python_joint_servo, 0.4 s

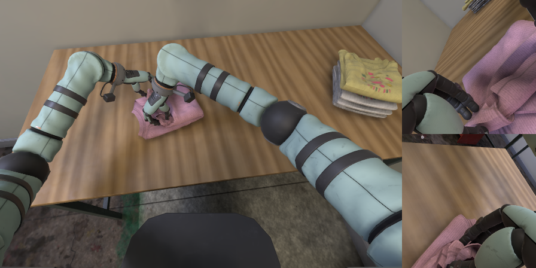R joints 74 4 -50 61 105 -96 -26, 468 126 48, 7 -13 -99, -42 90 -15, 20, tips 12 23 105, 18 55 106, 4 56 105. L joints 43 37 -18 82 96 -78 -18, 584 180 47, 10 -16 -98, -49 85 -19, 20, tips 13 -23 104, 17 -55 105, 4 -55 105. Torso joints 224. Base. Head 0 52. Camera 144 2 530, 49 0 -87, 0 -100 0
right.servo_j([1.285, 0.073, -0.873, 1.059, 1.828, -1.681, -0.462])
right.gripper.move(0.020)
right.move_thumb(0.012, 0.023, 0.105)
right.move_index(0.018, 0.055, 0.106)
right.move_middle(0.004, 0.056, 0.105)
left.servo_j([0.746, 0.641, -0.310, 1.431, 1.676, -1.362, -0.321])
left.gripper.move(0.020)
left.move_thumb(0.013, -0.023, 0.104)
left.move_index(0.017, -0.055, 0.105)
left.move_middle(0.004, -0.055, 0.105)
torso.move(0.224)
base.move(0.000, 0.000, 0.000)
head.move(0.000, 0.906)

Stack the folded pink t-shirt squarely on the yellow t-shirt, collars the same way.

right.servo_j([1.239, 0.102, -0.784, 1.058, 1.916, -1.663, -0.558])
right.gripper.move(0.027)
right.move_thumb(0.012, 0.020, 0.105)
right.move_index(0.018, 0.058, 0.106)
right.move_middle(0.004, 0.058, 0.105)
left.servo_j([0.871, 0.671, -0.427, 1.417, 1.665, -1.511, -0.125])
left.gripper.move(0.028)
left.move_thumb(0.013, -0.019, 0.104)
left.move_index(0.018, -0.059, 0.105)
left.move_middle(0.004, -0.060, 0.105)
head.move(-0.002, 0.906)
